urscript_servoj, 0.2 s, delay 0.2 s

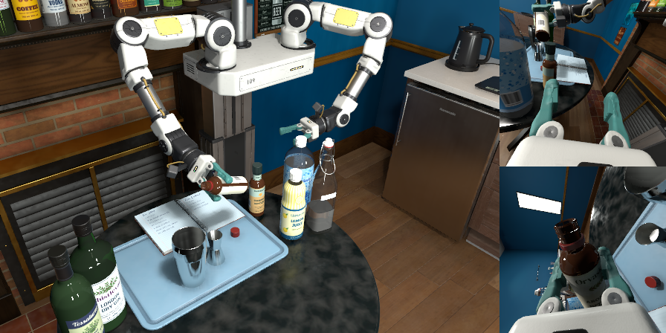R joints 99 79 45 109 84 28 62, 449 -425 211, 94 14 -31, -20 -51 -84, 44. L joints 33 88 34 112 51 44 8, 307 -64 176, -15 -98 -14, -99 16 -1, 67. Torso joints 938. Camera 1178 -892 840, -66 51 -55, 61 80 1
servoj([1.7226, 1.3869, 0.7802, 1.9085, 1.4710, 0.4947, 1.0897]) # right
rq_move(100) # right
servoj([0.5766, 1.5293, 0.6019, 1.9479, 0.8987, 0.7726, 0.1360]) # left
rq_move(16) # left
set_torso([0.938])

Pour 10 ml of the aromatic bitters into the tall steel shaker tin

servoj([1.6050, 1.5110, 0.8457, 1.6722, 1.6596, 0.3761, 1.1883]) # right
rq_move(134) # right
servoj([0.5769, 1.5301, 0.6013, 1.9484, 0.8980, 0.7731, 0.1347]) # left
